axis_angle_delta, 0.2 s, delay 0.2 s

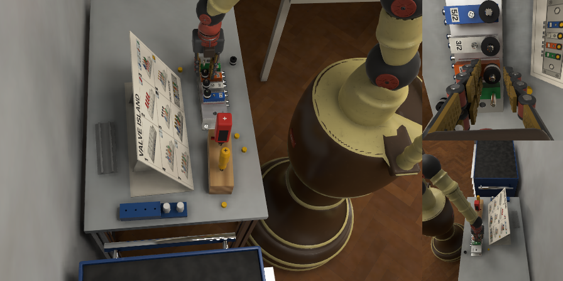R 464 -244 99, 0 0 -100, 100 0 0, 31. Base. Camera 616 617 1280, -11 -45 -89, -99 10 7

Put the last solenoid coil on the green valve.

position: 0.0 0.0 0.5; rotation: -0.36 -0.92 -0.13 0.2
base: 0.0 0.0 0.0
